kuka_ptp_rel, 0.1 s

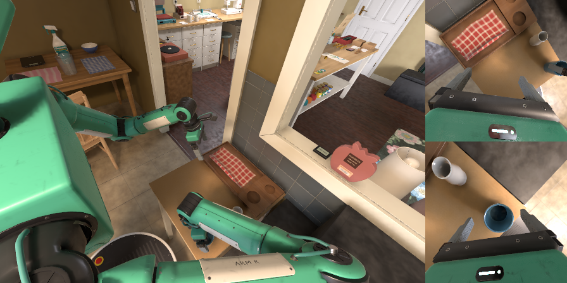R joints 81 32 -128 127 -134 76 -33, 383 -169 91, 20 -17 -96, -62 -79 1, 110. L joints 33 22 -37 116 41 -103 8, 545 98 233, 25 -24 -94, -69 -72 0, 110. Torso joints 741. Base. Camera 198 -358 855, 46 53 -71, 80 -60 8

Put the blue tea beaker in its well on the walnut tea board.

R: PTP_REL {A1 -0.26, A2 -0.04, A3 -0.09, A4 -0.21, A5 -0.26, A6 -0.11, A7 0.03}
